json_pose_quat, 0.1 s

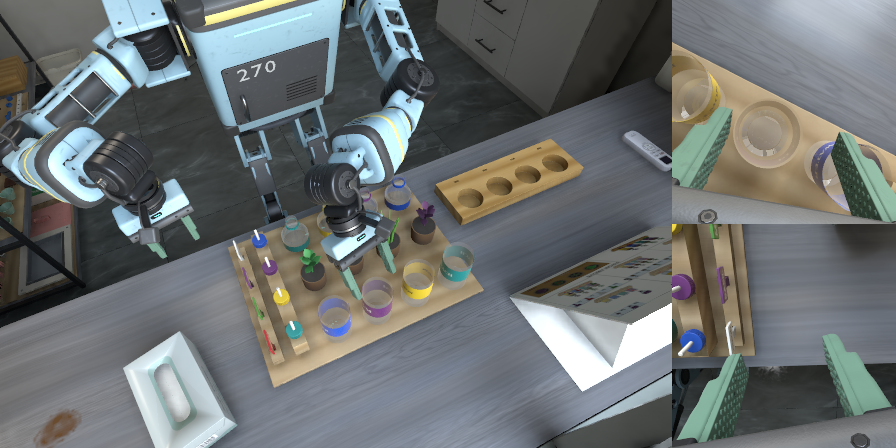R 447 -331 234, 1 1 -100, 19 -98 -1, 56. L 647 -22 167, 48 12 -87, 25 -97 1, 74. Base. Camera 960 -186 841, -56 18 -81, 40 91 -7
{"right": {"position": [0.447, -0.331, 0.234], "rotation": [0.005, -0.996, -0.094, -0.004], "gripper": 0.056}, "left": {"position": [0.647, -0.022, 0.167], "rotation": [0.029, -0.958, -0.124, -0.257], "gripper": 0.074}, "base": [0.000, 0.000, 0.000]}

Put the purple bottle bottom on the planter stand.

{"right": {"position": [0.447, -0.332, 0.234]}, "left": {"position": [0.648, -0.018, 0.159], "rotation": [0.029, -0.958, -0.123, -0.258]}}
